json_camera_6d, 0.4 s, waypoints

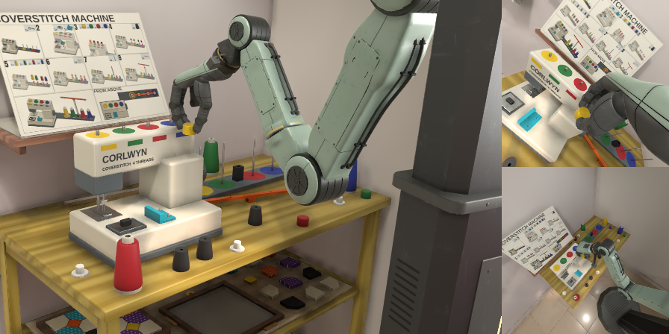R -141 -101 1350, -12 93 36, -80 -30 51, 22, tips 20 35 148, 31 76 150, 7 77 150, -13 52 68. Base. Camera 615, 6 -95 -31
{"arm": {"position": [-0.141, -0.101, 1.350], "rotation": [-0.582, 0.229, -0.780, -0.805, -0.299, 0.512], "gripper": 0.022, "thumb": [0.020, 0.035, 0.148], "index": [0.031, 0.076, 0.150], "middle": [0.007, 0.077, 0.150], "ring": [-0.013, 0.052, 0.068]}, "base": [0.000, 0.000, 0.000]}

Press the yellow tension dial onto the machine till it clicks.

{"arm": {"position": [-0.289, -0.126, 1.291], "rotation": [-0.575, 0.217, -0.789, -0.811, -0.281, 0.513], "gripper": 0.007, "thumb": [0.022, 0.064, 0.138], "index": [0.029, 0.062, 0.145], "middle": [0.007, 0.063, 0.144], "ring": [-0.013, 0.052, 0.068]}, "base": [0.000, 0.000, 0.000]}
